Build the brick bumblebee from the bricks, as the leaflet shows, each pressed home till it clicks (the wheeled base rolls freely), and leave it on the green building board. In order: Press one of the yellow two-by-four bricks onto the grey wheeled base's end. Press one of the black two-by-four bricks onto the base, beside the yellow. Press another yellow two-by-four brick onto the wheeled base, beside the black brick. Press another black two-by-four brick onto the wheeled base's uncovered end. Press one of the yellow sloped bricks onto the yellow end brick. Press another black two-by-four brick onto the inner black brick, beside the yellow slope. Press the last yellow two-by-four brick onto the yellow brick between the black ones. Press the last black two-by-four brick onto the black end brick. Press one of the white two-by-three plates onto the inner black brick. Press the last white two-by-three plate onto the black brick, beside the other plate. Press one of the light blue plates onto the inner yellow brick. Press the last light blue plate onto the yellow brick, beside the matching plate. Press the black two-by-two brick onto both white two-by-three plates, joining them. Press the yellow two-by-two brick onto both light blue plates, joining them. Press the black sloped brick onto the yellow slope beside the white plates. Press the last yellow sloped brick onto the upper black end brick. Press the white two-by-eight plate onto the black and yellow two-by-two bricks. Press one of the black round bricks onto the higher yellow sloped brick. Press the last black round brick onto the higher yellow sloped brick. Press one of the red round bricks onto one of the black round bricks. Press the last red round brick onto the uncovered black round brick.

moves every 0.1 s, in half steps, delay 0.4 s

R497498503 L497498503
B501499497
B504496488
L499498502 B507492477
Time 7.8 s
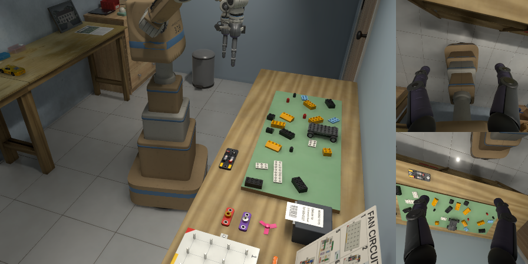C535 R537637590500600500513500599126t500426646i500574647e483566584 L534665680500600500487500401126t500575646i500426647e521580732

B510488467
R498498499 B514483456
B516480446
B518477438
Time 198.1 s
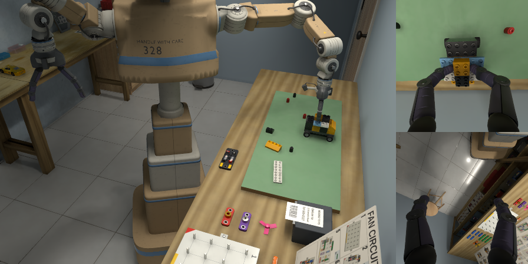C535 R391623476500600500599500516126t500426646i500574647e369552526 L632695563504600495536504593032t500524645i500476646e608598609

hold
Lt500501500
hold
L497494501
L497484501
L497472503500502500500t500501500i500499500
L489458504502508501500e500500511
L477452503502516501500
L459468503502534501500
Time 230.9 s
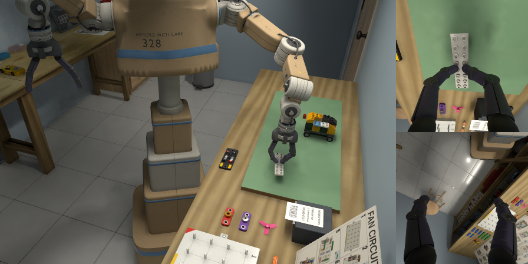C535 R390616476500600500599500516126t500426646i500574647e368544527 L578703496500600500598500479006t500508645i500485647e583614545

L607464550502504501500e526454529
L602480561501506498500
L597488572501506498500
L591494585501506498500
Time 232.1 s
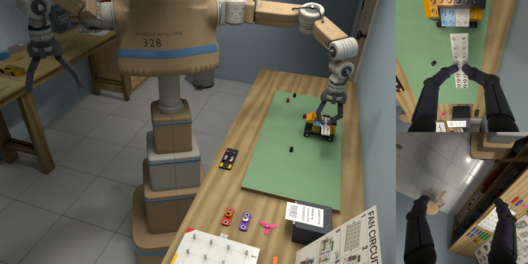C535 R390615476500600500599500516126t500426646i500574647e368544526 L630683534501600500595499469006t500508645i500485647e606592578

L500504533500502500500
L501504513
L498502504
hold
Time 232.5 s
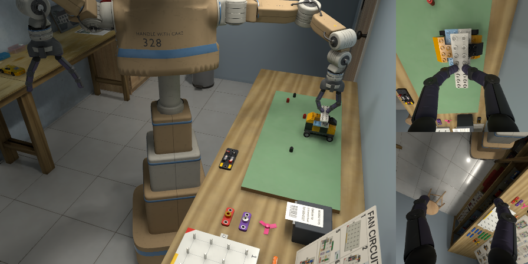C535 R390615476500600500599500516126t500426646i500574647e368544526 L636683557501600500594499466006t500508645i500485647e609593599

hold
hold
hold
hold
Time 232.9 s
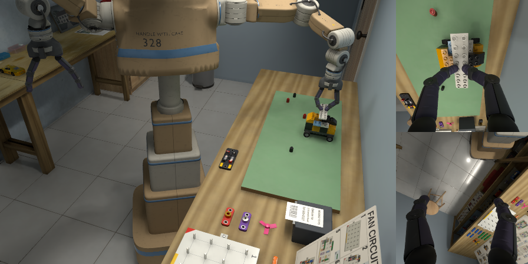C535 R390616476500600500599500516126t500426646i500574647e368544526 L636685561501600500594499465006t500508645i500485647e608594603

L496496500
hold
hold
hold
L499498502502500505500
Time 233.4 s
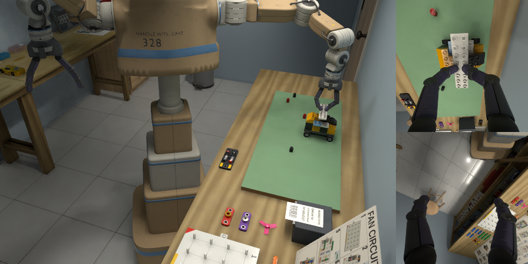C535 R390616476500600500599500516126t500426646i500574647e368544526 L636685562501600500594499465006t500508645i500485647e608594603

L500500500503500508500
L501502498503500508500
L501506498502500505500
L500508500501500503500
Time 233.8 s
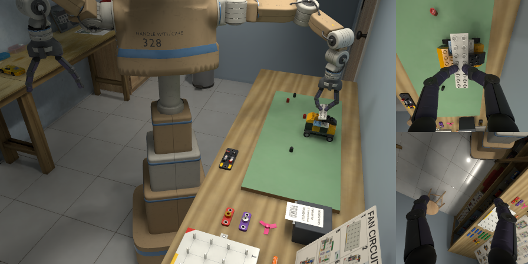C535 R390616476500600500599500516126t500426646i500574647e368544526 L636685561500600500594500465006t500508645i500485647e608594603

L497506503
L497502503
L497500501
hold
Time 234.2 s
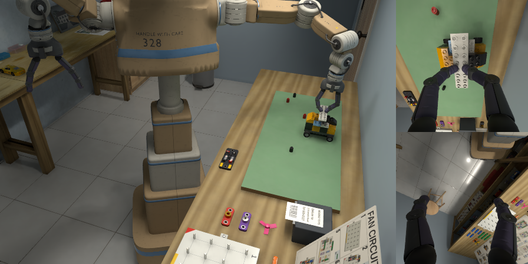C535 R390616476500600500599500516126t500426646i500574647e368544526 L637686561495600502594506465006t500508645i500485647e609594597

hold
hold
hold
hold
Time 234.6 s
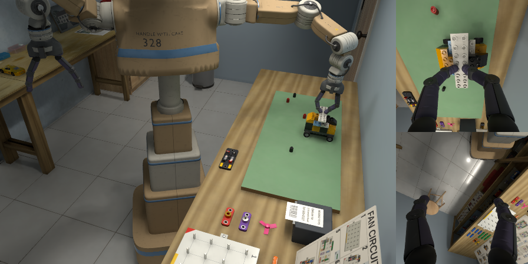C535 R390615476500600500599500516126t500426646i500574647e368544526 L636688561495600502593506465006t500508645i500485647e609594596

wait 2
L498498504
L500498504
L500498504499500502500
hold
L497498501
L497500501
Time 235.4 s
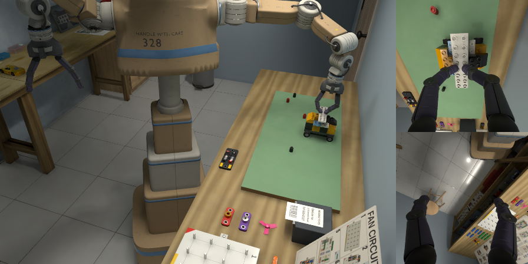C535 R390616476500600500599500516126t500426646i500574647e368544526 L637688561495600502593506465006t500508645i500485647e609594596

L497502503
L497504503
L497506501
L499510502
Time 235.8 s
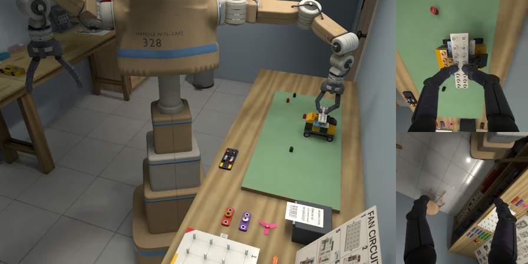C535 R390616476500600500599500516126t500426646i500574647e368544526 L637688561494600502593507465006t500508645i500485647e609594596

L499510502
L499510502
hold
hold
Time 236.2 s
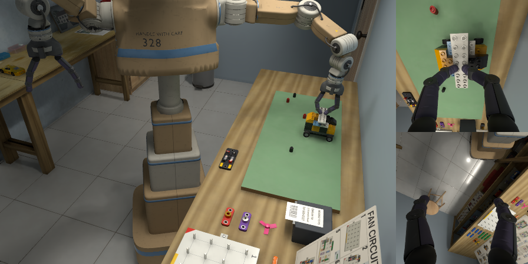C535 R390616476500600500599500516126t500426646i500574647e368544526 L637690561494600502593506465006t500507645i500485647e609594595

hold
hold
L499502502
L499496502t500473483
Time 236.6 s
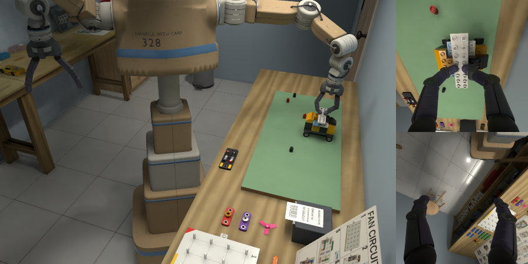C535 R390616476500600500599500516126t500426646i500574647e368544526 L636690561494600502593507465006t500508645i500485647e609595595

L499494502t500480488i500536479
Lt500495497i500517493
Lt500506501i500502499
Lt500508501i500499499
